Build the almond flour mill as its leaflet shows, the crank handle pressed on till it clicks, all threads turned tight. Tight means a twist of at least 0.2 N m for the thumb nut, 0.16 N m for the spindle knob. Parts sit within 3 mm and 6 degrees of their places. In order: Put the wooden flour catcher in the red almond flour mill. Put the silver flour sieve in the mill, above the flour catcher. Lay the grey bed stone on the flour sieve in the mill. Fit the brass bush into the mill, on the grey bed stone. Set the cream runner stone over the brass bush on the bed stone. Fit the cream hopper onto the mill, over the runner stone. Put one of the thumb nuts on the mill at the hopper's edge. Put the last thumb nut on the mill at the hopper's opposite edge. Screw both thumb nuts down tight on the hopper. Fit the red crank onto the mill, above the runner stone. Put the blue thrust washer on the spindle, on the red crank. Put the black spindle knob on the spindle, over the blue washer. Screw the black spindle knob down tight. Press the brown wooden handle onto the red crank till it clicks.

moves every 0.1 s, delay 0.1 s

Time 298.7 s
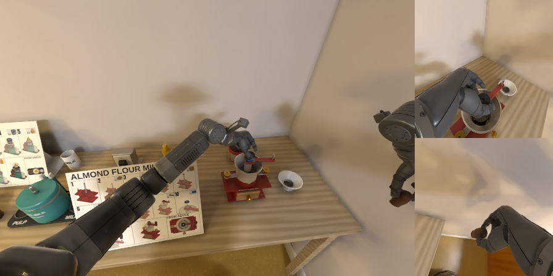C539 R627597309496599485597500475013t515527624i515565625m506545563r490543556l478541551e629544248 L545616369559577474459500409031t519487625i515426625m506457574r490460566l479461560e448603311

L486499497t494493499
L501499484t496491499
L509499482t499497500
Lt501500500
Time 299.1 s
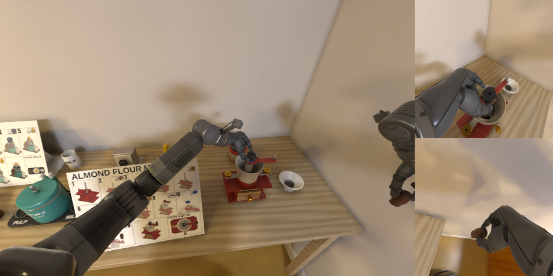C539 R627597309496599485597500475013t515527624i515565625m506545563r490543556l478541551e630544248 L542616367559577474460500408025t514481624i515425625m506457574r490460566l479461560e445604310

hold
Lt501501500
hold
hold
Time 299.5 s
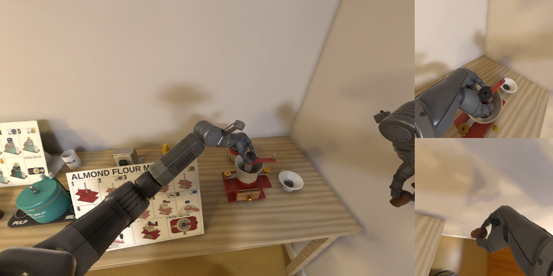C539 R627597309496599485597500475013t515527624i515565625m506545563r490543556l478541551e629544248 L542616366559577474460500408026t515482624i515425625m506457574r490460566l479461560e445605310

L486498496
L477498492
L486499490
L507499489i501503500
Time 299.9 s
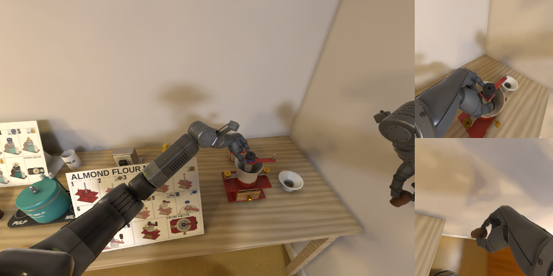C539 R627597309496599485597500475013t515527624i515565625m506545563r490543556l478541551e629544248 L537616364559577475460500408028t515482624i514421625m506457574r490460566l479461560e441606308

L521499488i501504500
L527499489i502506500
L529499501i503510500
L521499518i503513500
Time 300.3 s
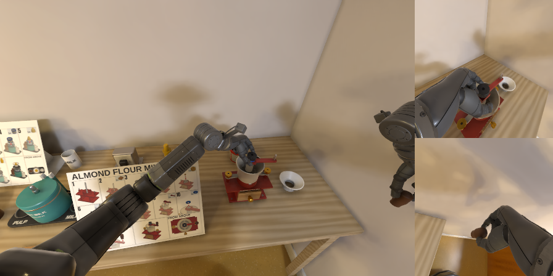C539 R627596309496599485597500475013t515527624i515565625m506545563r490543556l478541551e630544247 L544616361559577475460500408029t515482624i514419625m506457574r490460566l479461560e445607307

L501498524i501505500
L484498517i499499500
L474499512i499497500
L472499509
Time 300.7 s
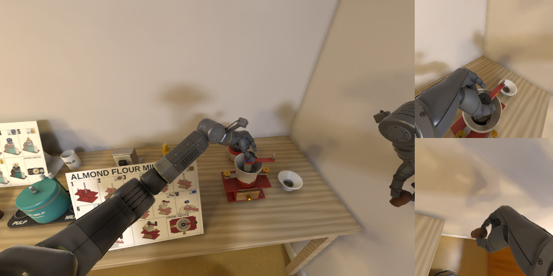C539 R627597309496599486597500475013t515527624i515565625m506545563r490543556l478541551e629544248 L544616369559577474459500409031t519487625i515427625m506457574r490460566l479461560e448603311

L475499494t495492499i500498500e478504496
L483499476t497493500e476510491
L499499473t500498500
L513499481t501501500
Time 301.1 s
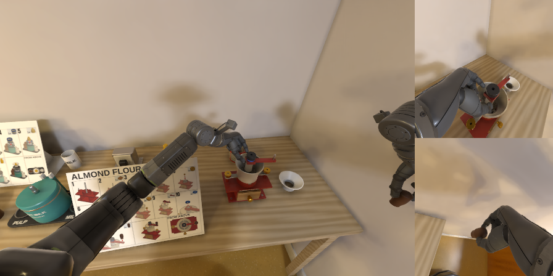C539 R627597309496599485597500475013t515527624i515565625m506545563r490543556l478541551e629544248 L536616365559577475460500408025t514481624i515424625m506457574r490460566l479461560e441605309

L522498487
L527499488i502504500
L528499501i503508500
L520499518i503512500
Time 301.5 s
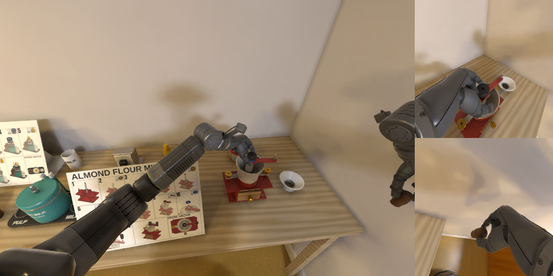C539 R627596309496599485597500475013t515527624i515565625m506545563r490543556l478541551e630544247 L544616361559577475460500408030t515482624i514418625m506457574r490460566l479461560e444607308

L501498524i501505500
L485499518i499500500
L475499513i499498500
L472499509t496496500
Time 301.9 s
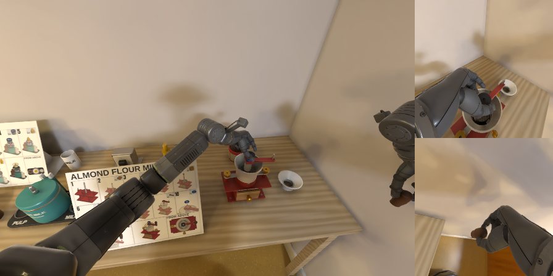C539 R627597309496599486597500475013t515527624i515565625m506545563r490543556l478541551e629544248 L544616369559577474459500409031t519488625i515426625m506457574r490460566l479461560e448603311

L474499493t495492500
L482499477t496492499
L498499473t499498500
L513498481t501500500
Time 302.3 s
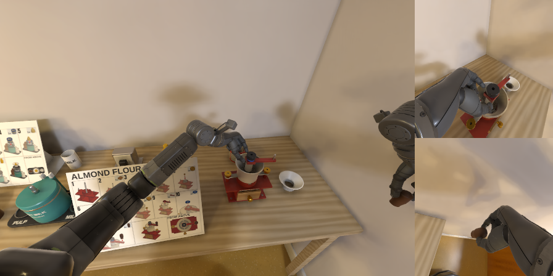C539 R627596309496599485597500475013t515527624i515565625m506545563r490543556l478541551e629544248 L537616365559577475460500408025t514481624i515425625m506457574r490460566l479461560e441605309

L522499487
L528499489t501501500
L529499501499502499500i503508501
L521499518i503511500
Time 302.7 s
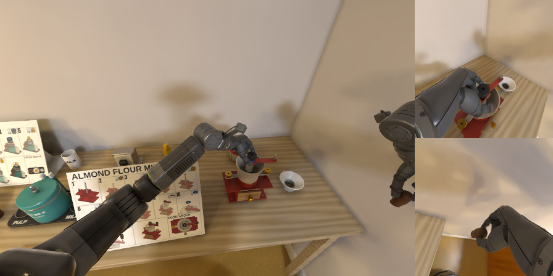C539 R627596309496599485597500475013t515527624i515565625m506545563r490543556l478541551e630544247 L545616361559577475460500408029t515482624i514419625m506457574r490460566l479461560e444607307

L501498523i501504500
L484499517i499500500
L474500512i500498500
L471499510i500499500
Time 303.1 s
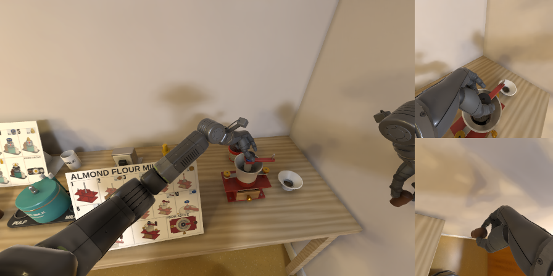C539 R627597309496599486597500475013t515527624i515565625m506545563r490543556l478541551e629544248 L544616369559576474460500409031t519487625i515426625m506457574r490460566l479461560e448603311

L475499494t495492499i500499500e477503497
L483499477t497493499e476509491
L499500473t500498500
L513498481t501501500
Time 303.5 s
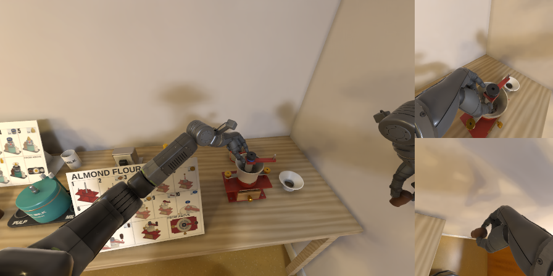C539 R627596309496599485597500475013t515527624i515565625m506545563r490543556l478541551e629544248 L537616365559576474460500408025t514481624i515424625m506457574r490460566l479461560e440605309

L522499486
L527499488i502504500
L528499501i503508500
L520499519i503512500
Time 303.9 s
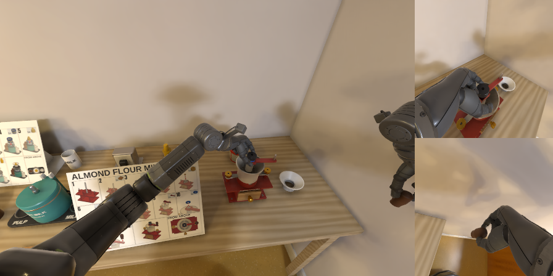C539 R627596309496599485597500475013t515527624i515565625m506545563r490543556l478541551e630544248 L545616361559576474460500408030t515482624i514418625m506457574r490460566l479461560e444607308

L501498524i501504500
L485499517i499500500
L474499512i499498500
L473499510t496496500
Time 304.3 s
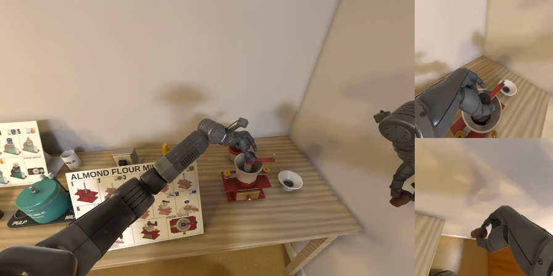C539 R627597309496599486597500475013t515527624i515565625m506545563r490543556l478541551e629544249 L543616370559576474460500408033t519489625i515425625m506457574r490460566l479461560e446603311

L487499497t495492500
L503499484t497492500
L508499482t500498500
hold
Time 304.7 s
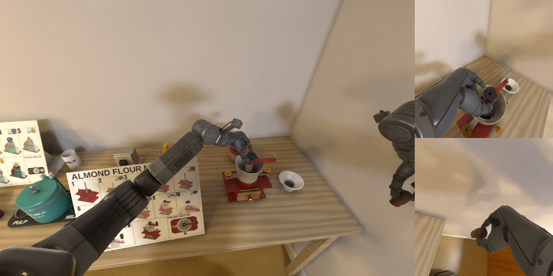C539 R627596309496599485597500475013t515527624i515565625m506545563r490543556l478541551e630544248 L542616367559576474460500408025t514481625i515425625m506457574r490460566l479461560e445604310

L499499497t501501500
hold
hold
Lt500501500
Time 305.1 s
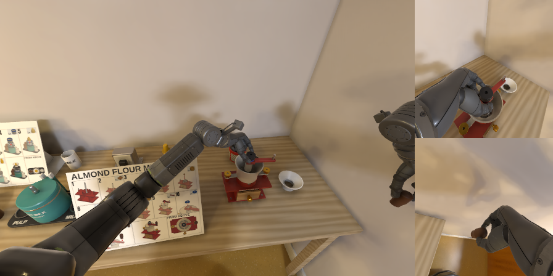C539 R627597309496599485597500475013t515527624i515565625m506545563r490543556l478541551e629544248 L542616366559576474460500408026t515482625i515425625m506457574r490460566l479461560e444605310

L499499499500499500500
L499499498500494500500
L499499497500488500500
L499500496500478500500
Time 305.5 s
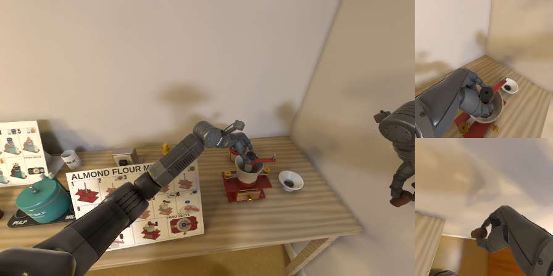C539 R627597309496599485597500475013t515527624i515565625m506545563r490543556l478541551e629544248 L542616366560577477465500406027t515482625i515425625m506457574r490460566l479461560e444606309

L499499496500471500500
L499498496500473500500e508510492
L499498498501481500500e503501500
L498499499501490500500
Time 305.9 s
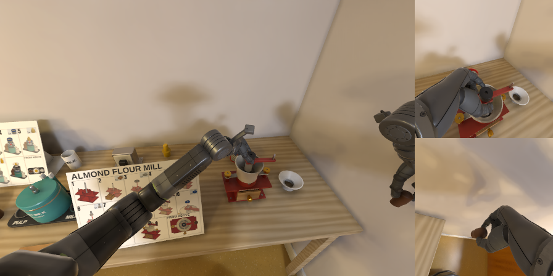C539 R627596309496599485597500475013t515527624i515565625m506545563r490543556l478541551e629544248 L542616366564577499498500400027t515482625i515425625m506457574r490460566l479461560e447611305

hold
hold
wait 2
L500499499t500495500i500505500
L500499499500501500500i500510500
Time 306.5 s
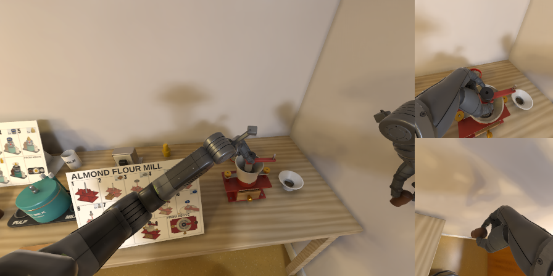C539 R627596309496599485597500475013t515527624i515565625m506545563r490543556l478541551e629544248 L542616366564577503504500400026t515482625i515425625m506457574r490460566l479461560e447611305

L500499499t500495500i500505500
L499499499500501500500t500495500i500499500
L499499499500501500500t500495500
L499499499500501500500t500499500i500503500
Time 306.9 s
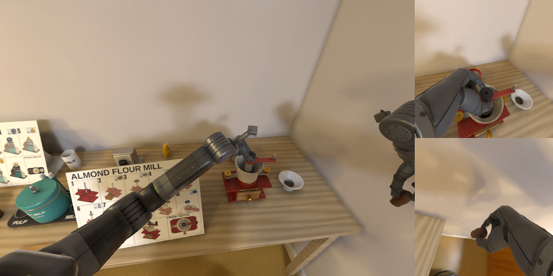C539 R627596309496599485597500475013t515527624i515565625m506545563r490543556l478541551e629544248 L542616366564577502503500400019t515476625i515427626m506457574r490460566l479461560e447610305

L499499500500501500500t501484495i502520495m500500499r500500498l500500499
L499499500500503500500t503468488i505535487m500500497r500500497l501500497
L499499501500513500500t505457479i508544478m500500497r500500497
L499498502500525500500m500500497r500500497l501499497
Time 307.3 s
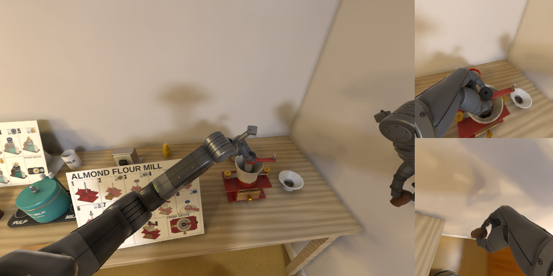C539 R627596309496599485597500475013t515527624i515565625m506545563r490543556l478541551e629544248 L542616366564577500501500400016t515474624i517430625m507457573r490460564l479461558e446610306

L501498502500531500500m500500497r500500497
L500498502500532500500i507542480m500500497r500500497l500500498
L500498502499532499500t502462482i507538483m500500497r500500497l500500498
L501498502499532499500t500465485i506535486m500500497l500500498
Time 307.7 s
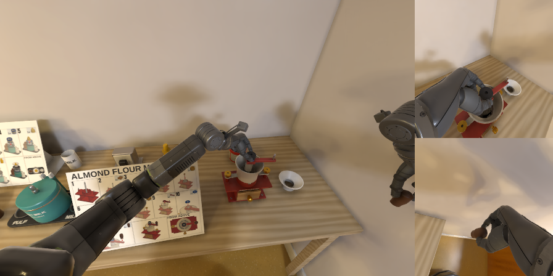C539 R627596309496599485597500475013t515527624i515565625m506545563r490543556l478541551e629544248 L542616366559577477464500407015t518474624i515431625m507456569r490460561l479460555e443603311

L502497501500532499500t498468487i505532488m500500497r500499497l500499498
L501496500500531499500t496470489i505528490m500500497l500499498
L498496501500521500500t495473490i501525491
L496496502500509500500m500499498r499499499l500499499
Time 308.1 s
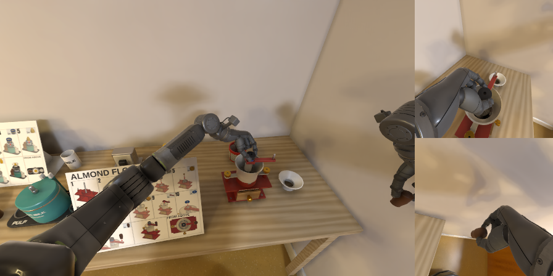C539 R627596309496599485597500475013t515527624i515565625m506545563r490543556l478541551e629544248 L543617365545577454429500430012t519473624i520434625m507456565r490459558l479460552e449595316

L494497503t498477492i502521493
Lt498479493i503518494m500499499r500499499l500499499
Lt498482494i503517495r500499499
Lt499491498i501509498
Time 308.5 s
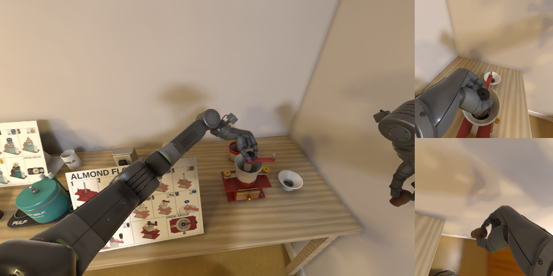C539 R626596309496599485597500475013t515527624i515565625m506545563r490543556l478541551e628544249 L543616365542576451423500436013t517473624i516434625m507455563r490458557l478458551e452593318

Lt500499500i500501500r500500501l500500501
Lt499500500i499500500r500501501
Lt499501499i500499499
Lt499501499i500500499
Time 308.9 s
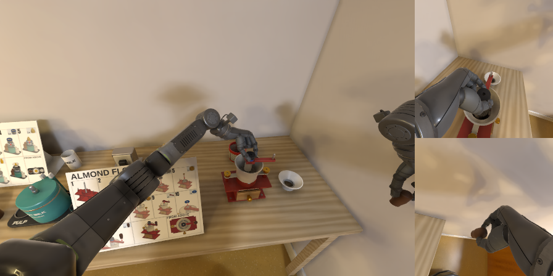C539 R627596309496599485597500475013t515527624i515565625m506545563r490543556l478541551e629544248 L543616366542576451423500436017t518475625i515431625m507455563r490458557l478458552e452593318

Lt499502499i500500499
Lt498508500i500494500m500501504r500500502l500500501
Lt498508500i500493500m500502507r500501504l501503503
Lt498504500i500494500m500501509r500501503l501501503
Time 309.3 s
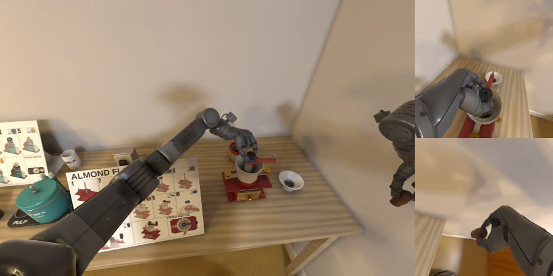C539 R627596309496599485597500475013t515527624i515565625m506545563r490543556l478541551e629544248 L543616366541577451424500435022t517479624i515428625m507456564r490459558l478458552e452592317

Lt499500500i500499500r500501506l501503504
Li500502500m500499504
Lr500500504l501501503
hold
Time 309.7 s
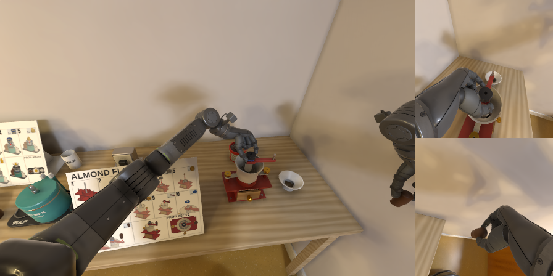C539 R627596309496599485597500475013t515527624i515565625m506545563r490543556l478541551e629544248 L543616366541577451424500435028t515483624i515423625m507456573r490460564l479462557e452592318

hold
Lm500500501l500499501
L499499499500499500500
L498499499500495500500
L497499498500489500500l500500501
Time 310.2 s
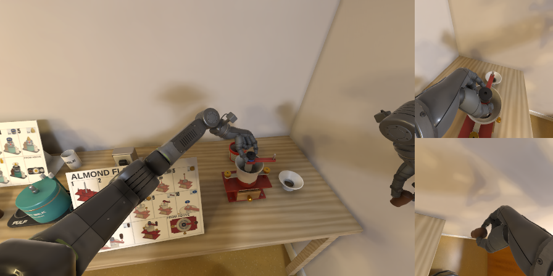C539 R627596309496599485597500475013t515527624i515565625m506545563r490543556l478541551e629544248 L543616366542577451424500435027t515483624i515424625m507456574r490460566l479461559e452592317

L496500497500477500500
L496500496500467500500
L496499494500462500500
L498497494500462499500
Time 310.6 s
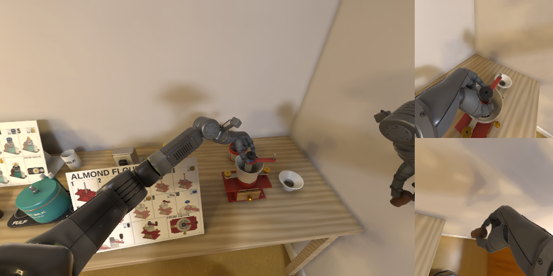C539 R627596309496599485597500475013t515527624i515565625m506545563r490543556l478541551e629544248 L542616366555577468451499413027t515483624i515424625m507456574r490460566l479461560e444598314

L499497497501470499500
L500498498501481499500
L499499500500490500500
hold
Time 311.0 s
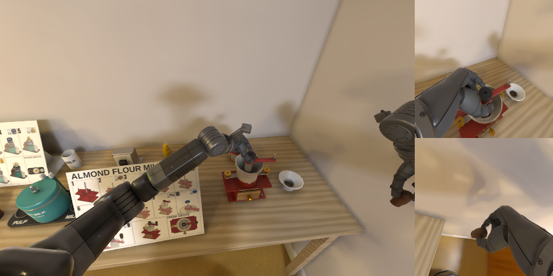C539 R627596309496599485597500475013t515527624i515565625m506545563r490543556l478541551e629544248 L542616366564577491486500401027t515483624i515424625m507456574r490460566l479461560e442606309

hold
hold
hold
L499499499500501500500t500495500i500504500
Lt500489500i500510500
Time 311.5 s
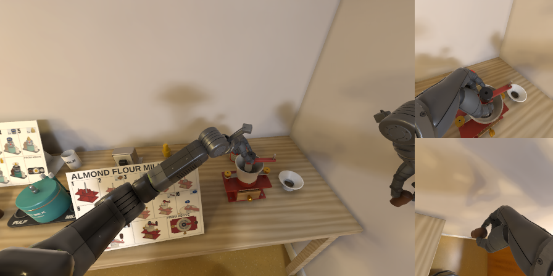C539 R627596309496599485597500475013t515527624i515565625m506545563r490543556l478541551e629544248 L542616366564577492487500401027t515483624i515424625m507456574r490460566l479461560e442606309

L498499499500501500500t500495500i500504500
L498499499500501500500t501483496i502516496m500500497r500500498l500500498
L499499499500501500500t503469489i505532488r500500497l501500497
L499499499500501500500t504460482i506540481m500500497r500500497
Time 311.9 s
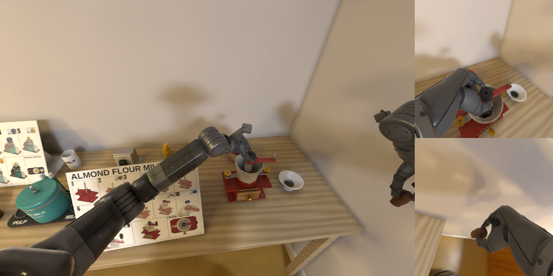C539 R627596309496599485597500475013t515527624i515565625m506545563r490543556l478541551e629544248 L542616366563577491485500401018t515475624i515429625m507456574r490460565l479461559e442605309

L499498499m500500497r500500497l501499497
L500497499500503499500t504460481i503541479m500500497r500500497
L499498500500511500500t505463483i504539482m500500497r500500497l500500498
L499499502500520500500t505470489i504532488m500500497r500500497l500500498
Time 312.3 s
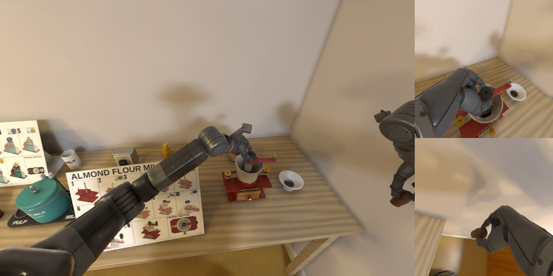C539 R627596309496599485597500475013t515527624i515565625m506545563r490543556l478541551e629544248 L542616366563577488482500402015t515473624i516430625m507456569r490460561l479460555e441604310

L499499502500525500500t503478493i503525492m500500497l500500498
L500499502500525500500t501480494i504522494m500500497r500499497l500499498
L501498501500526500500t498483495i503517496m500500497l500499498
L501498500500524499500t496479493i503519495m500500497
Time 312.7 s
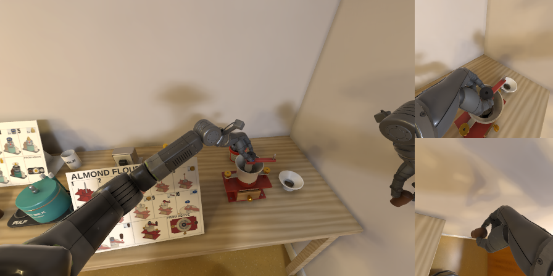C539 R627596309496599485597500475013t515527624i515565625m506545563r490543556l478541551e629544248 L542616366557577471455500411016t520475624i515431624m507456565r490460558l479460553e441599313

L500497499500516499500t496475491i504522493m500499498r499499499l500499499
Lt496467487i505530488
L496497499500502500500t499463484i507535485r500498499
Lt499460481i501539480
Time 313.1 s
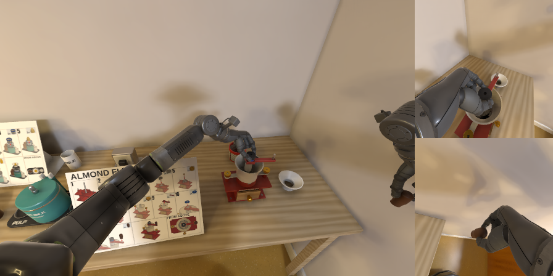C539 R627596309496599485597500475013t515527624i515565625m506545563r490543556l478541551e629544248 L543616366549577459436500423015t519474624i521432625m507455562r490459556l478458551e445596316

L495498503t503462481i497535481
Lt504480493i501520493
Lt503501500i505502500r500501500
Lt503502500i505500500
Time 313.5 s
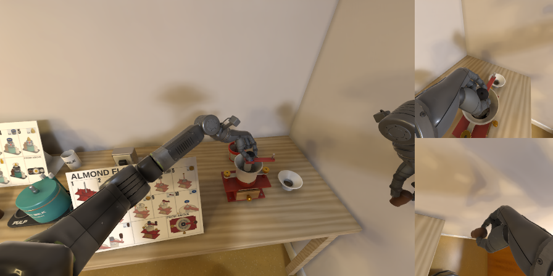C539 R627596310496599486597500475013t515527624i515565625m506545563r490543556l478541551e628544249 L543616365549576458435500424012t514471623i520434625m507455562r490457556l478458551e445596317

Lt501501500i502499500
Lt500501500i501499500
Lt499502500i500499500m500500501r500500501
Lt499505500i500497500m500501502r500500502l500501501
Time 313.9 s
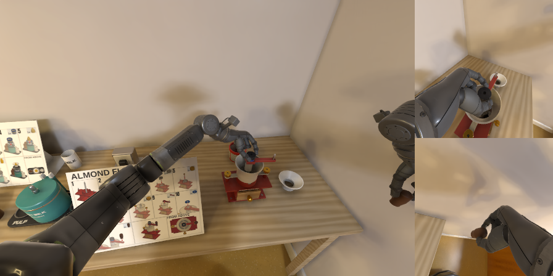C539 R627596309496599485597500475013t515527624i515565625m506545563r490543556l478541551e629544248 L543616366549576458435500424017t517475624i524431626m507455562r490458556l478458551e445596316

Lt499505500i499497500
Lm500500501
Lt500501500
L499499499500496500500t499501500i496499500m500501504r499501502l501501504
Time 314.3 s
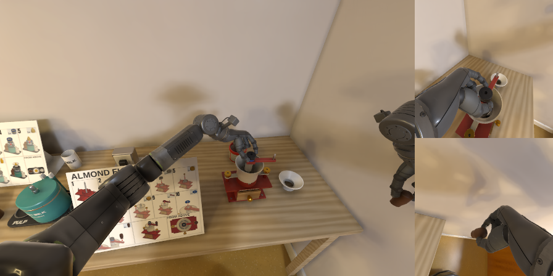C539 R627596309496599485597500475013t515527624i515565625m506545563r490543556l478541551e629544248 L542616366549577459436500423023t516480624i524428626m507456564r490458558l478459552e445595316

L498499498500489500500t499502501i496498500m500500506r499500504l501501503
L497500497500480501500i495498500m500500506r500501503
L497500495500470500500i496498500m500500505r500500502l500500502
L498499495500466500500i496499500m499500504r500500502
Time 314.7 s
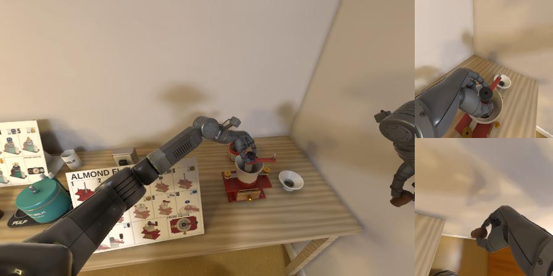C539 R627596309496599485597500475013t515527624i515565625m506545563r490543556l478541551e629544248 L542616366554577466447500415026t516482624i520426626m507456570r490459561l479460555e442598315

L499498495500471499500i497499500r500500502l500500502
L499498498500480499500r500500502
Lr500500502l500500502
L499499500500497500500r500500502
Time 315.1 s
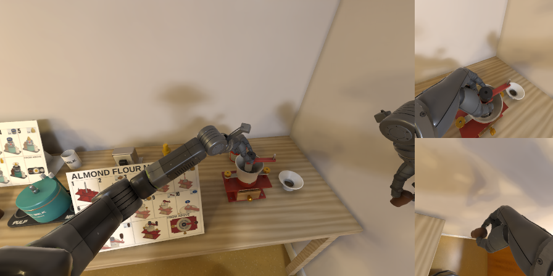C539 R627596309496599486597500475013t515527624i515565625m506545563r490543556l478541551e629544248 L542616366563577489484500401027t516482625i515425626m506456574r490459563l478460557e441604311

hold
Lr500501501l501500501
Lt500498500i500502500
Lt500495500i500506500
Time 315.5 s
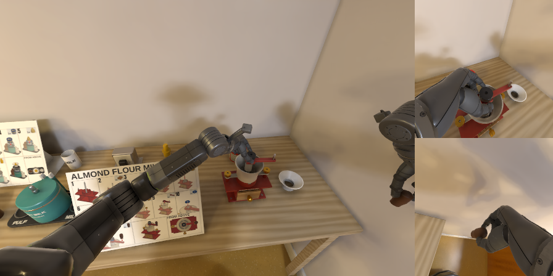C539 R627596309496599485597500475013t515527624i515565625m506545563r490543556l478541551e629544248 L542616366564577491486500401027t516482625i515424626m506456574r490459565l478461559e441604310

Lt500495500
L498499499500501500500t500495500i500506500
Lt500495500i500501500
L498498499500501500500
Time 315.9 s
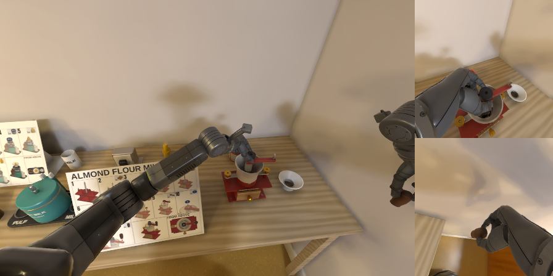C539 R627596309496599485597500475013t515527624i515565625m506545563r490543556l478541551e629544248 L542616366563577491486500401020t516477625i515428626m506456574r490460566l479461559e441604310

L499498499500501500500t500488497i501516496l500500499
Lt502472490i504533488m500500497r500500497l500500498
L499499500500502500500t505459480i508545478l500500497
L499499500500509500500t505460481i508543479m500500497r500500497
